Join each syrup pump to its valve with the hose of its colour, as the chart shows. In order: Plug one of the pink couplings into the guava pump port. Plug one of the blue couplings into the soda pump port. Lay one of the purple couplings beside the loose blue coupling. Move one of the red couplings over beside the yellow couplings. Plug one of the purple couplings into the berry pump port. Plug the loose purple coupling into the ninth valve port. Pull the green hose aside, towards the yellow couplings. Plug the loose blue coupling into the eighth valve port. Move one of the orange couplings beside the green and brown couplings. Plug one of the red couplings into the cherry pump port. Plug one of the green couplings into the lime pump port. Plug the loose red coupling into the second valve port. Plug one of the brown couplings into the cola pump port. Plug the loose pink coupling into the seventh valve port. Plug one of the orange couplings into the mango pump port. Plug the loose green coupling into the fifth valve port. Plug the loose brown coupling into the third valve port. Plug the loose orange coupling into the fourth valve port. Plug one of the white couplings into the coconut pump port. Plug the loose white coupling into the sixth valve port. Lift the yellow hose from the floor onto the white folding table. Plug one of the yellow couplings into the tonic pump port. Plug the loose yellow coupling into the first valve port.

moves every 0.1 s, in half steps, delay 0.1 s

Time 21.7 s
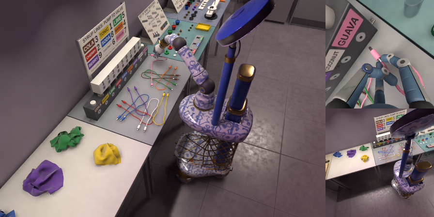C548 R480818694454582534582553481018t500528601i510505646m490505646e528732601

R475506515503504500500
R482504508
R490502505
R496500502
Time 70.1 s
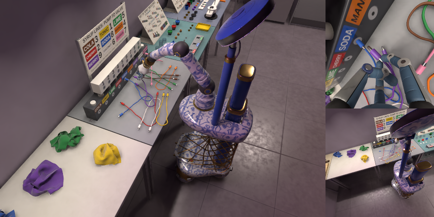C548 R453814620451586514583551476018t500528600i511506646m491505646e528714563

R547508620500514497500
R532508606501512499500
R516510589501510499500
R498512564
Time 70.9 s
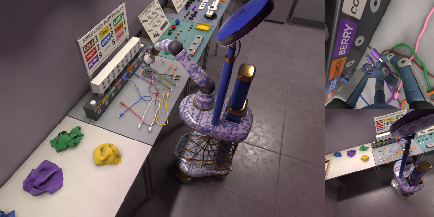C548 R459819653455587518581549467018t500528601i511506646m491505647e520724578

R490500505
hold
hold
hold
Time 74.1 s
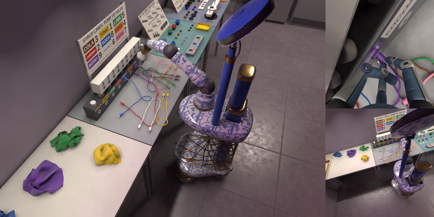C548 R446816658455589513584547474028t500528603i510517647m490515648e513735583

R519510491
R519508491i493494496m507496497
R513504495i494501498m506502499
Rm507502498
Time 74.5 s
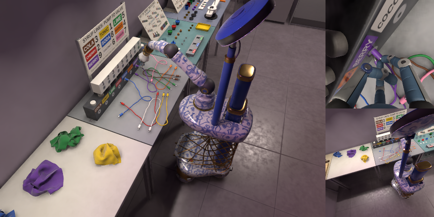C548 R449818656454588514584548474016t500528603i509507645m493505645e514732582

Rm508501498
hold
Ri506503500m494504499
Ri508505499m492505500
Rm492505500
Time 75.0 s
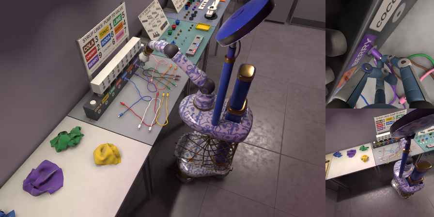C548 R449818656454588514584548474017t500528602i510508645m494505646e514732582

Ri505502500m491504500
Rt500500498i500499501m496501500
Ri499498502m499499501
Ri498498501
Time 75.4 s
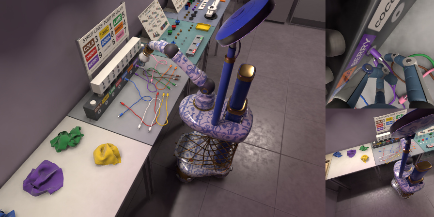C548 R449818656455588514584547474029t500528602i517511645m484511645e514732582

Ri499498501
hold
hold
R503494500t500500501
R507486498t500500502
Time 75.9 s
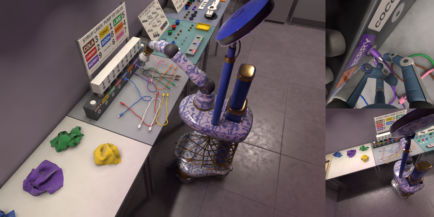C548 R449818656455588514584547474027t500528601i515509647m485509646e514732582

R515476492
R522468485500502500500
R523468475501510501500
R519474465500518503500
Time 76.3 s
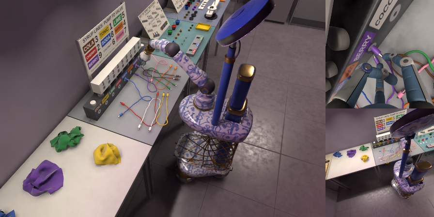C548 R452814655454588514584548473027t500528602i515509647m485509646e517728580

R508488453502528504500
R498504446503536506500
R484524447506540505500
R476536456504540504500
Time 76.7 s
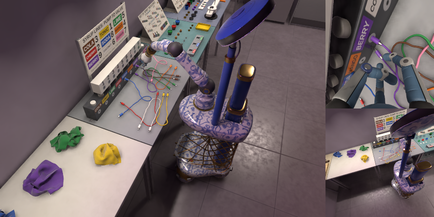C548 R454811646455586524575551459026t500528603i515509647m485509646e520721568

R476544470503530503500
R482544481503520503500
R488538492
R493528499
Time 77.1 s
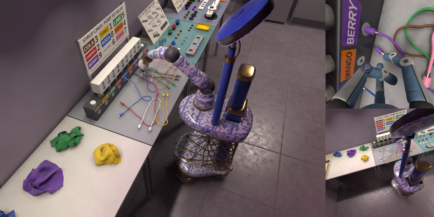C548 R449821639459584536562554444027t500528602i515509647m485509646e513726559

R497520503
R499512501
R500506500
hold
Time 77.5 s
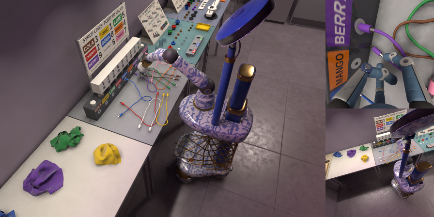C548 R449824639459584536562554444026t500528603i515509647m485509646e512727560

hold
R500498500
hold
hold
hold
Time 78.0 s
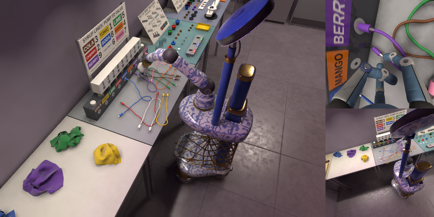C548 R449825639459584536562554444026t500528603i515509647m485509646e512727561

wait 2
R496502502500502500500
R492508506
R489516509501502499500
R489520512501504499500
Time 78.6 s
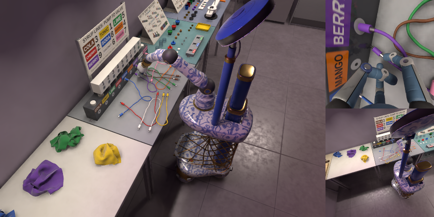C548 R448825640460584536562554443027t500528602i515509647m485509646e511728561

R492520509
R495520506
R497514503
R499510501
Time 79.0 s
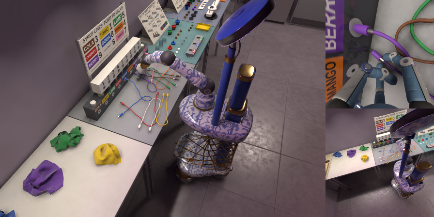C548 R446830642461584538561554443026t500528602i515509647m485509646e508732562

R500504500
Rm500500501
hold
Ri500502501m499501502
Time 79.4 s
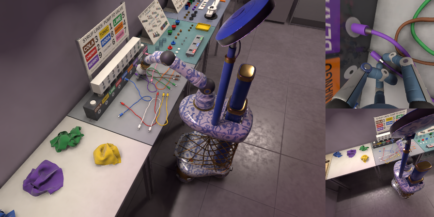C548 R446831642461584538561554443025t500528603i515508646m486508646e508732562

Ri491497500m508496500
Ri486494495m514494494
Ri488495495m512494494
Rm510496495
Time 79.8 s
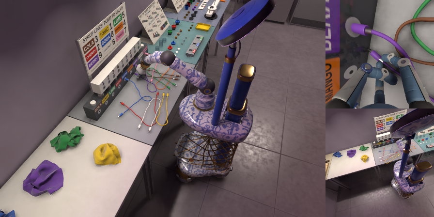C548 R446831642461584538561554443019t500528602i510506647m490505647e508732562

Ri492499496m510498496
hold
Rt500500499
hold
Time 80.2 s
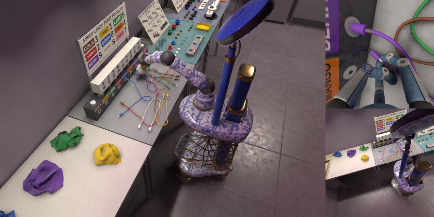C548 R446831642461584538561554443018t500528603i511505646m490504646e508732562

hold
hold
R500490500
R500478500
R500462500
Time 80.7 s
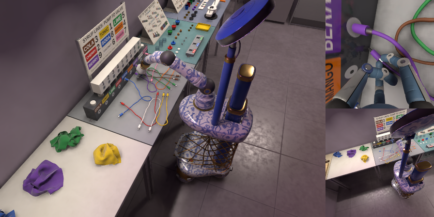C548 R446829642461584538561554443018t500528602i511505646m491504646e509732562

R501448499
R506426497499498499500
R513408495500494497500
R520394494501488493500
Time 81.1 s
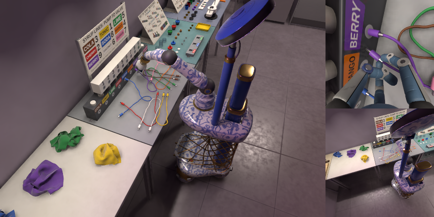C548 R447817641461584537562554443017t500528602i511505646m491504646e511728558

R528392493501486490500
R537396504504482487500
R546406518505478486500
R554426539504476484500
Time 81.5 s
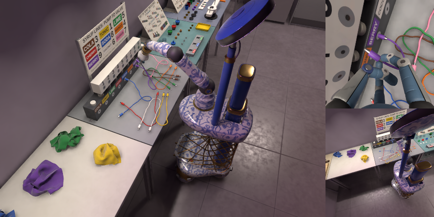C548 R453795641462586535572551453017t500528602i511505646m491504646e519720554

R556446560504476484500
R555466582505478486500
R548486589505480488500
R536500585504484490500
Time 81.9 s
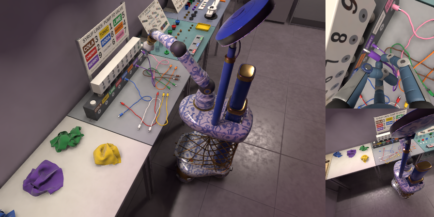C548 R466785657466589531585543469017t500528602i511505646m491503646e525717566

R518504574504488493500
R501506555504492496500
R489506539503494497500
R480504525
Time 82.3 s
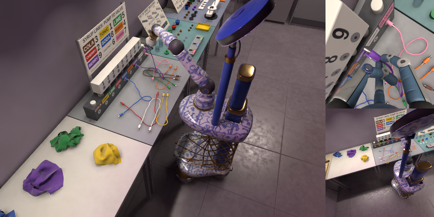C548 R468786668468590531588540475017t500528602i511505646m491503646e522721575

R478504515
R483502506
R492498503
R496498502501500501500
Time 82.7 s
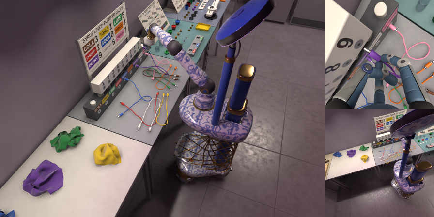C548 R464787671468590531589540476017t500528602i511505646m491503646e520725579

hold
R500500500
hold
hold
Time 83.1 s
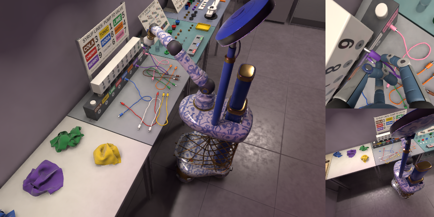C548 R464787671468589531588540476017t500528602i511505646m491503646e520725579

R499502499500498500500
R496506499497498500500
R496510499497496500500
R494512500497496500500
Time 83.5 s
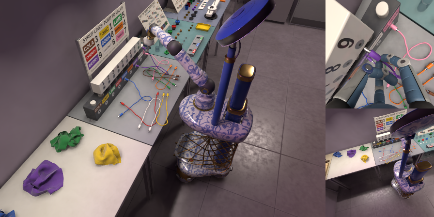C548 R463788671467590530589540477017t500528602i511505646m491503646e520725579

R496510499496496502500
R496510499496496502500
R496508499497496500500
hold
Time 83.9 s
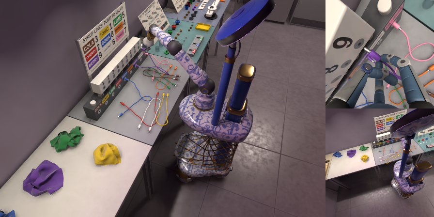C548 R462790671466590526589540479017t500528602i511505646m491503646e519727582

R499502501499498501500
hold
R500500500
hold
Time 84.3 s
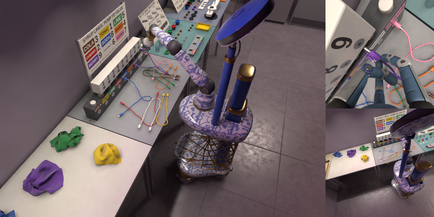C548 R462791671465590525589540479017t500528602i511505646m491503646e519727582

hold
hold
R496496502501500499500
R490492505
R487494505
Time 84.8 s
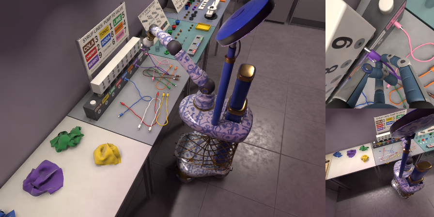C548 R461790671465590526589540479017t500528602i511505646m491503646e519727582

R489498506
R490498505
R490498505
R492498503
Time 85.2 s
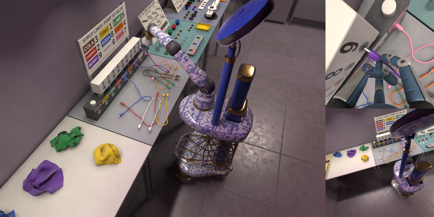C548 R459790672466590526589540479017t500528602i511505646m491503646e518730584

R494498503
R496492502
R499488501
R500486500
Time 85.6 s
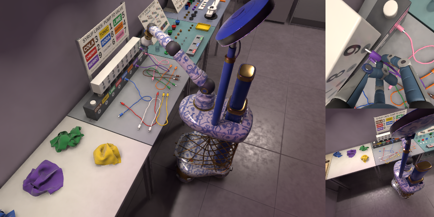C548 R458789673466590526589540479019t500528602i511508646m491505646e518730585

R499486501
R499484501
R497484503
R496486502
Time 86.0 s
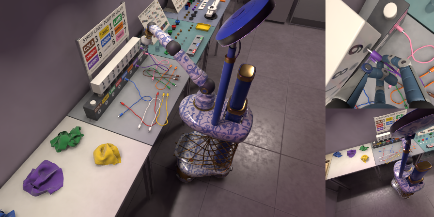C548 R458787673466590526589539479019t500528602i510509647m491506647e518730585

R494492503
R494496503
hold
hold
